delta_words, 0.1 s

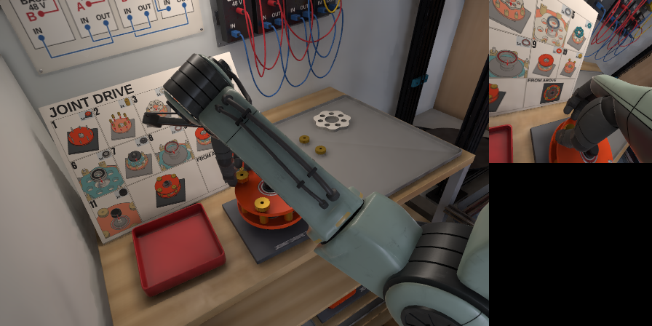R -55 391 479, -1 100 -1, 32 1 95, 33, tips 24 27 149, 31 80 150, 8 78 149, -13 48 80. Base. Camera 504, -7 62 78, 99 11 0

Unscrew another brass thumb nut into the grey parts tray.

R right 21 down 1 near 8 tipaway 0 close 4t495505499i500500500m500501500r500500499 B500500500
